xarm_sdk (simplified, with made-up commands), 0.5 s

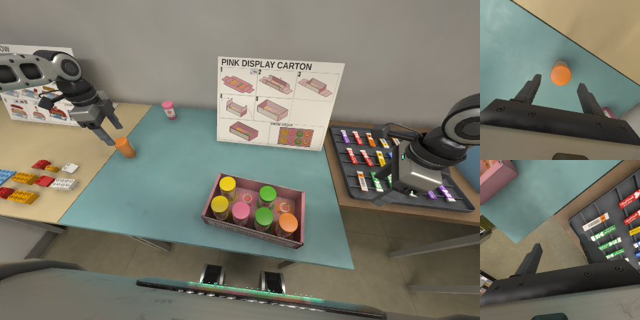R 339 -318 127, 0 0 -100, 90 -43 0, 73. L 469 468 113, -1 0 -100, 97 25 -1, 71. Base. Head 6 52. Camera 115 8 481, 61 6 -79, 10 -99 0
right.set_servo_cartesian([339.1, -317.6, 127.0, 179.9, 0.0, 64.6])
right.set_gripper_position(565)
left.set_servo_cartesian([468.6, 468.4, 113.0, -179.7, 0.1, 104.8])
left.set_gripper_position(549)
base.move(0.0, 0.0, 0.0)
head.move(5.9, 52.1)

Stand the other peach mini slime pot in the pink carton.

right.set_servo_cartesian([339.1, -317.6, 127.4, 179.9, 0.0, 64.6])
left.set_servo_cartesian([471.5, 475.9, 113.1, -179.9, 0.1, 109.0])
base.move(-0.3, 0.0, 0.0)
